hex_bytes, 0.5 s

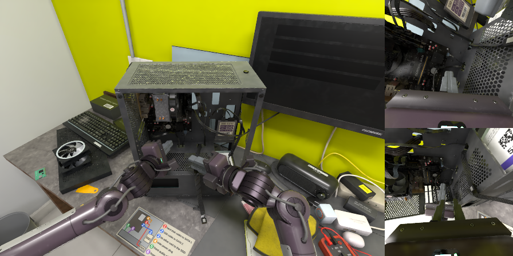R 7 448 399, -69 30 66, 28 95 -13, 20. L -84 464 500, 31 21 93, 24 93 -29, 0. Base. Head 0 38. Camera 680, 0 61 79, 100 0 0

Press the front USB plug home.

800800800800800800D238427E67057D97C98C8BA2800800800800800
